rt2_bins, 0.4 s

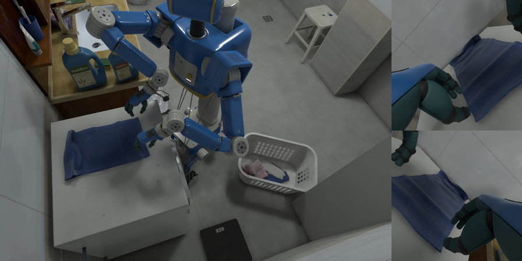R 441 -4 933, 20 -7 -98, 93 -31 21, 30, tips 16 24 125, 21 69 126, 4 69 125. L 525 169 932, 19 -9 -98, -88 43 -21, 30, tips 15 -24 125, 21 -70 125, 4 -69 125. Base. Camera 738 655 1909, -38 -34 -86, -72 70 4

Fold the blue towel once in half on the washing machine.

0 126 129 109 128 128 128 174 128 128 128 128 128 128 128 128 128 123 128 109 128 128 131 174 128 128 128 128 128 128 128 128 128 128 128 128
